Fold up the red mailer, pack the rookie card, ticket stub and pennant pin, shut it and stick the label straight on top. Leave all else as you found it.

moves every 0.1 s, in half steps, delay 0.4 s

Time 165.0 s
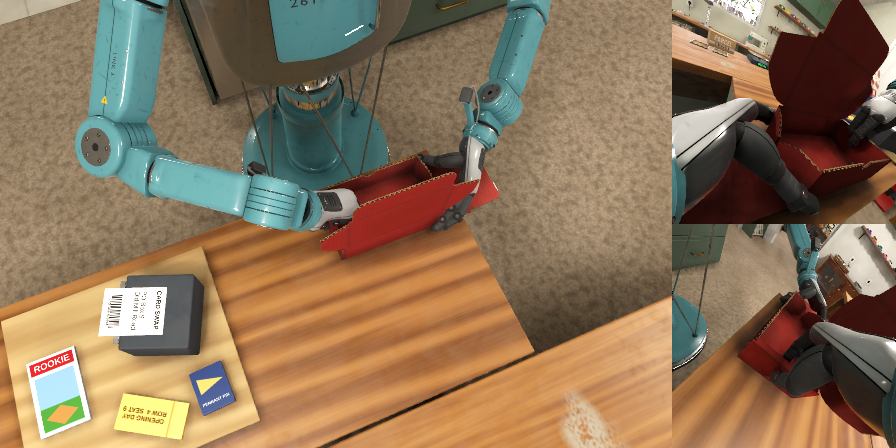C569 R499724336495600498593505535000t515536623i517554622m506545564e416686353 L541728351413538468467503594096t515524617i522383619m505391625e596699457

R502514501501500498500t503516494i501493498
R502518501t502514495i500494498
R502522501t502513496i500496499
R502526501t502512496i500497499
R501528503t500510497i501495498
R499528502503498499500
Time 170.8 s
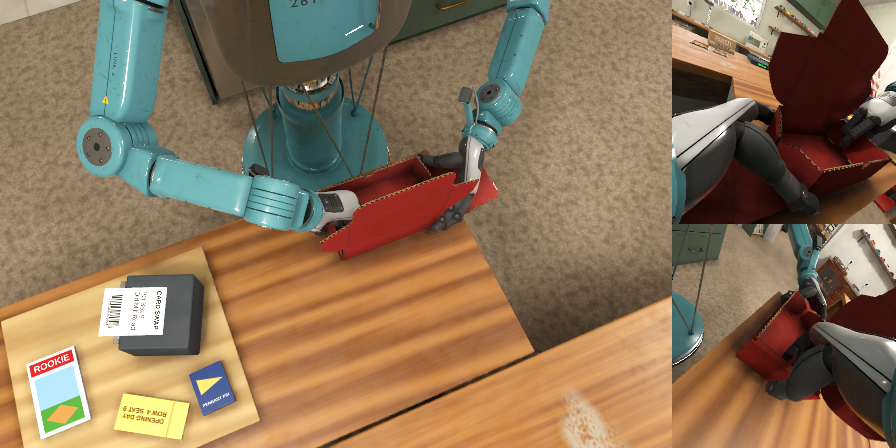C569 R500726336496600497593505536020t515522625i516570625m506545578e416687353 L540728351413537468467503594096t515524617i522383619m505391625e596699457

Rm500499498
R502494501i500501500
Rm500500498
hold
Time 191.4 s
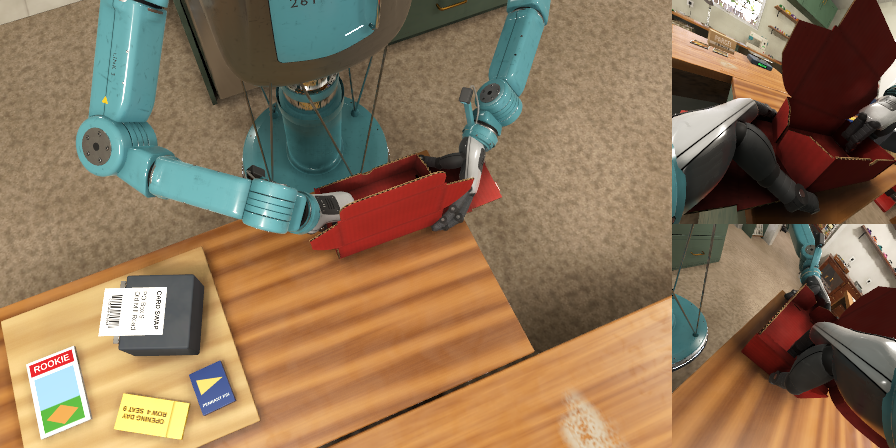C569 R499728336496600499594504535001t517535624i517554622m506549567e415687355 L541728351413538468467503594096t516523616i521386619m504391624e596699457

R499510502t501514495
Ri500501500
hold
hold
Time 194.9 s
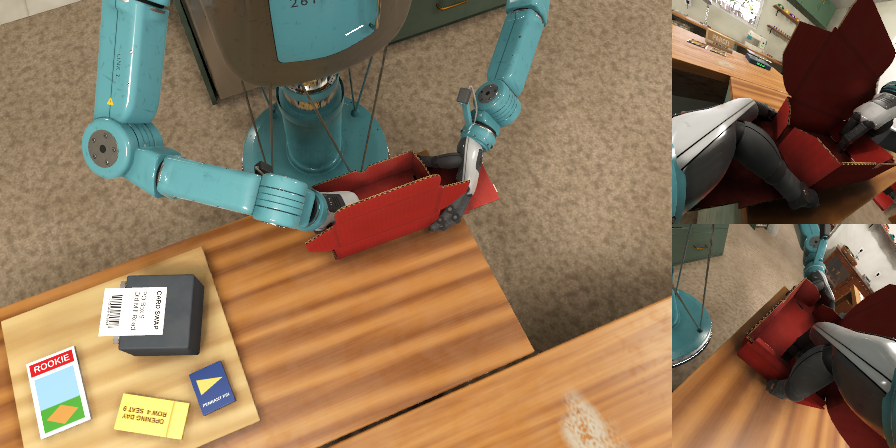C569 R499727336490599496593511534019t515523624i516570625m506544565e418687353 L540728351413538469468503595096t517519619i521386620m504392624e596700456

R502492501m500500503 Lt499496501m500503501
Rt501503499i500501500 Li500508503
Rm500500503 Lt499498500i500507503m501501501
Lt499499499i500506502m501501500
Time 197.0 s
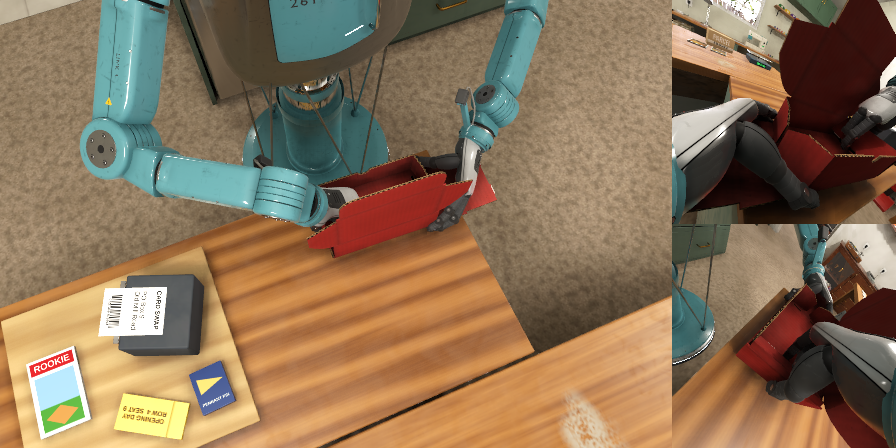C569 R498724336487599495593514534021t515522624i515572625m506544575e418685352 L539728350413538469467503594096t517520618i521387620m503393624e595700456

R493498495t499502500m500500499 Lm501504501
hold
hold
hold
Ri501494499m500499500 L500500500
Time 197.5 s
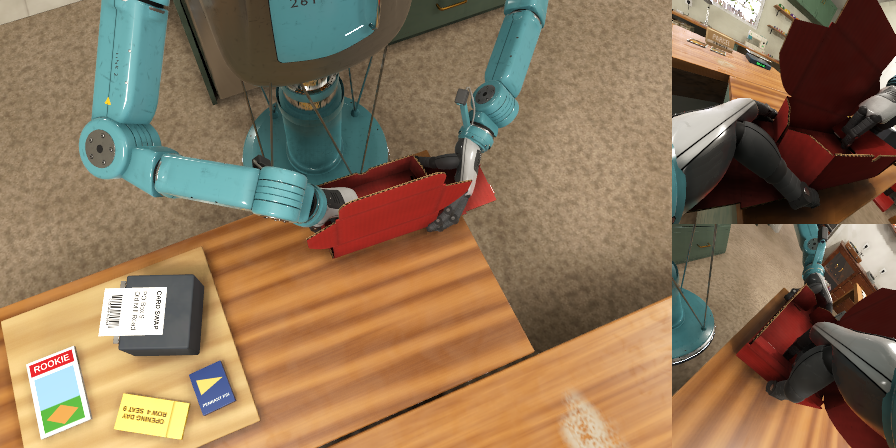C569 R498724336487599495593514534020t515523624i515573626m506544574e418685352 L539728350413537469467503594096t518520618i521387620m504393624e595700456

hold
Rt500501501
Ri500494499m500499501
Lt498495502i500507503m500503501
Rm500500501 Lt499499500i500502501m500501500
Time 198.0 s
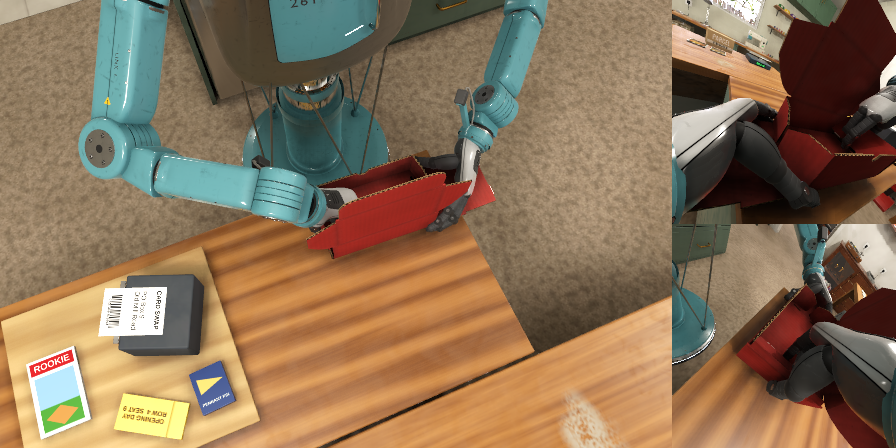C569 R498724336487599495593514534020t515523624i515572626m506543574e418685352 L539728350413538469467503594096t518519619i522387620m504393625e595700456

Rt501501499i501494498 Lt500501500i500499500m500499500
Lt498501499i500499499m500499499
Lt500502499i500498498m500498499
Ri500495499 Lt505502498i500498498m500498498
Lt502506496i500494495m500491494
Rt500504499 Lt498508494i499493495m500488491
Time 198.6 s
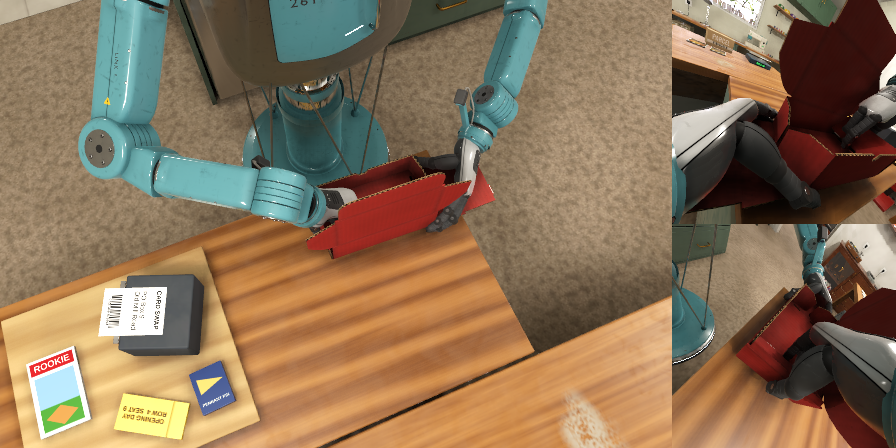C569 R498724335487599495593514534020t515522625i515571625m506543574e418685352 L539728350413538469467503594096t519522618i522385619m504392624e595700456

Ri500497500 Lt494506496m500488492
Lt495501499i499498499m500493496
Rt500505499i500497500
R500504500501500498500i500497500 Lt499499501
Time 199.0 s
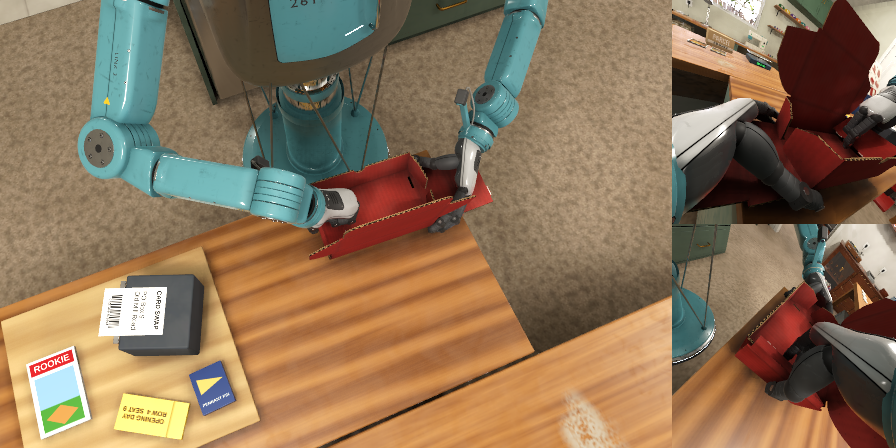C569 R497724335487599495593514534021t515520625i515569624m506543574e417685352 L539728350413538468467503594096t521525615i522382616m504386620e595700456

R499510502501502496500t500506499m500501500
R499512502t500506500i500497500
R502510501501504496500
R502510501
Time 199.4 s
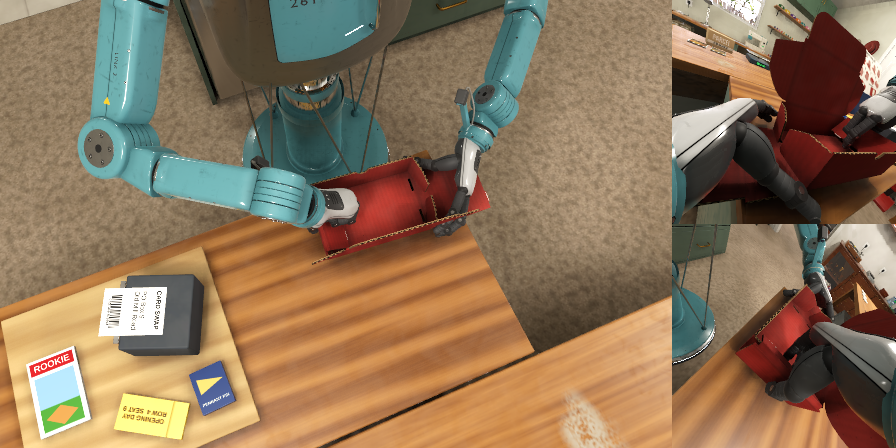C569 R497724335487599495593514534021t515521624i515571625m506543575e417685352 L539728350413538468467503594096t515529613i521378614m504377615e595700456

R500510500501502496500
R500508500501502498500 L496500499500502500500
Rt500505499 L491500495500504500500
Rm499499500 L489500494500504500500
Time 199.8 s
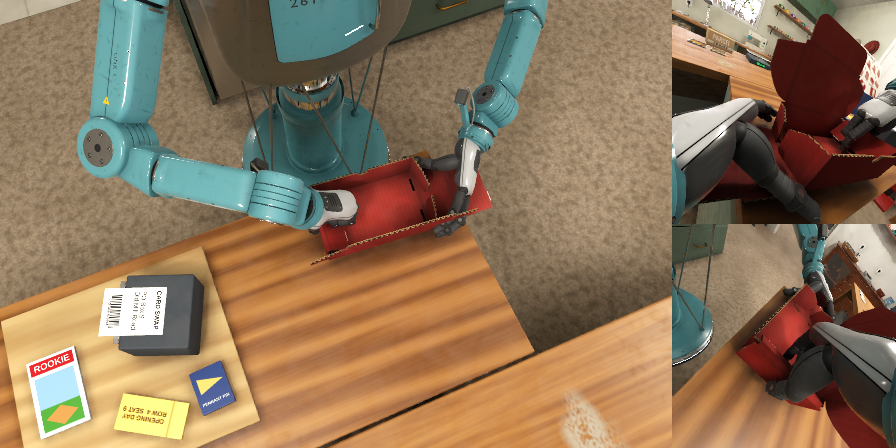C569 R498726336489599496594511532021t515522625i515571626m506544574e416686353 L539728350413538468467503594096t515529613i521378614m504377615e595700456

L488500493500504500500i501500500
Ri501497499 L488500493500504500500
L489500494500504500500
Rm500500501 L492500497
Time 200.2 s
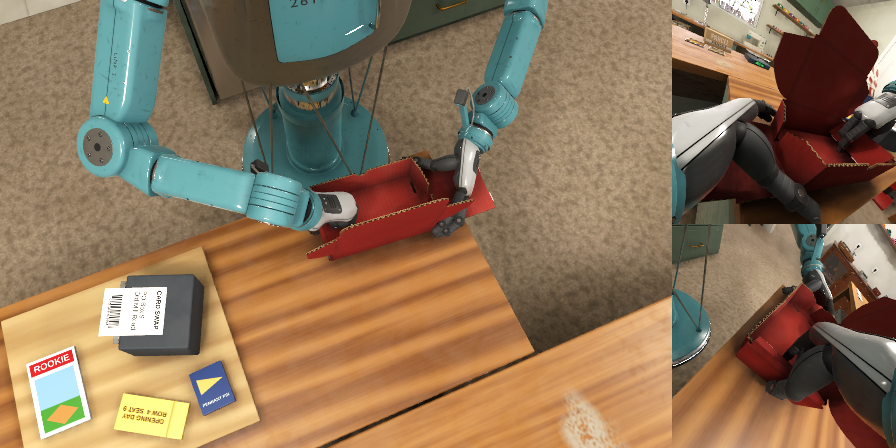C569 R498727336490599497594511531020t515522625i515571626m506544574e416686354 L538728350412537470469503595096t515529613i521378614m504377615e594700454

hold
Ri500499500 Li500502501
Rm501500501
Lm500501501
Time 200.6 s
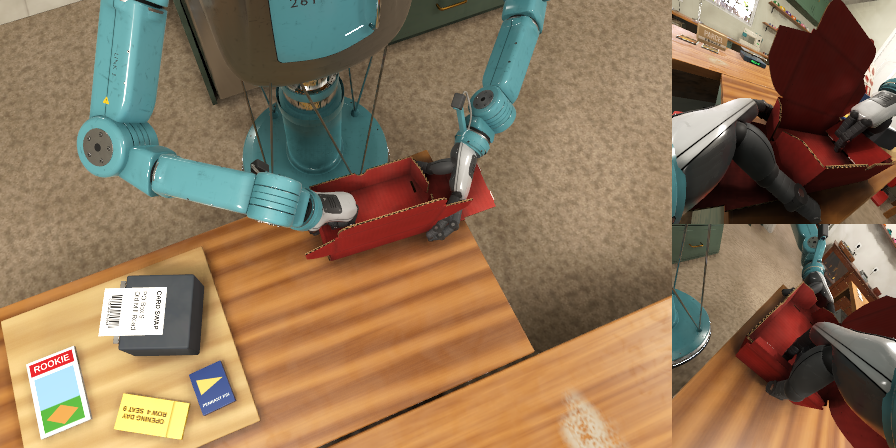C569 R498727336490599497594511531019t515522625i516570625m506543574e416686354 L536728349412537472471503596096t515529613i521377613m504377615e594701453

Rt501506499 L496502499500502500500i500501501m500506505
Ri499499500 L496504499m500512508
L497504497t500496502i500503501m500501499
L497506497500502500500t500495503i500505503m500497497
Ri500499500 L495506496498504499500t500492504i501506504m500497497
L495506496
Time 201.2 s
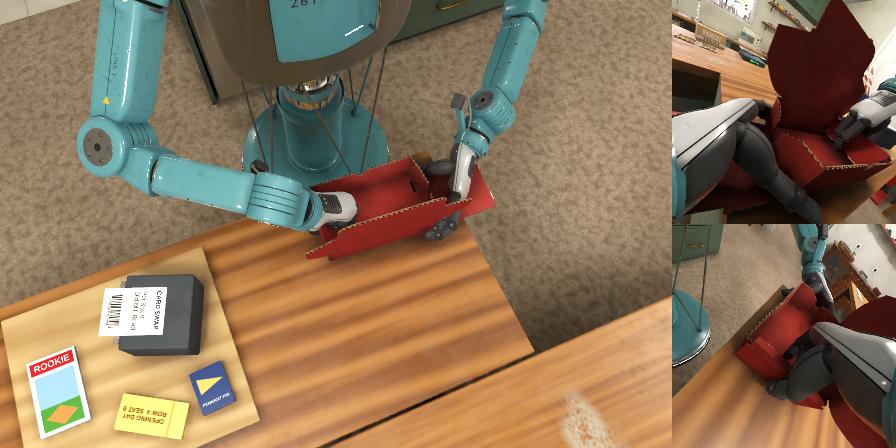C569 R498727336490599497594511531020t515522625i515570625m507543574e416686354 L536728348411537473472503596096t515530613i521376613m504382619e594701452

Rm499500500 Lt501495502i501506503
hold
Rt500508499
hold
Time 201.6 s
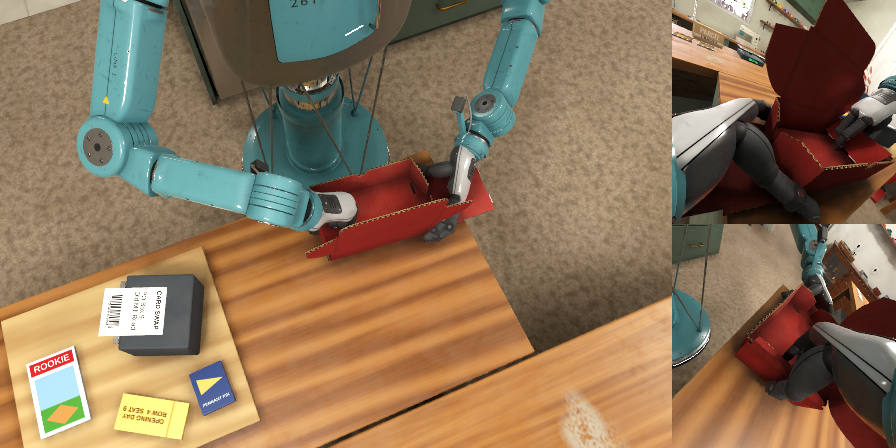C569 R497727336490599497594511531021t515521625i515571625m507543574e416686354 L535729348411537474473504596096t515526615i520378614m504381617e592702452

Rt500508498i500499500
Ri500500499
Rt500509498m500501500
hold
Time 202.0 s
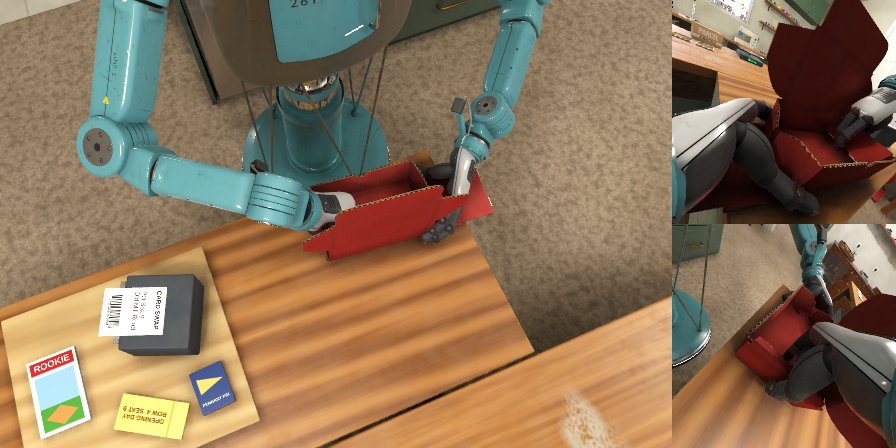C569 R497727336490599497594511531021t516521624i515571625m506543574e416686354 L535729348411537474473504596096t515524616i520380615m504381617e592702452

hold
Ri500500501
Rt499509499 Lt499499501
Rt499510499m500499501 L496502499
L497502497
Rm501499501 Lt501499500
Lt501498501i501504503m500501501
